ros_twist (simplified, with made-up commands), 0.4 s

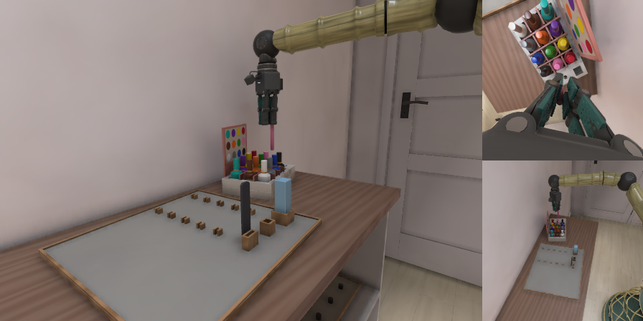R 743 -708 207, 0 0 -100, 71 -71 -1, 11. Camera 433 110 256, 44 -87 -21, -90 -44 -3

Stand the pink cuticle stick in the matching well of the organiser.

twist: {linear: {x: 0.010, y: -0.034, z: -0.100}, angular: {x: 0.00, y: 0.00, z: 0.00}}
gripper: {position: 0.000}
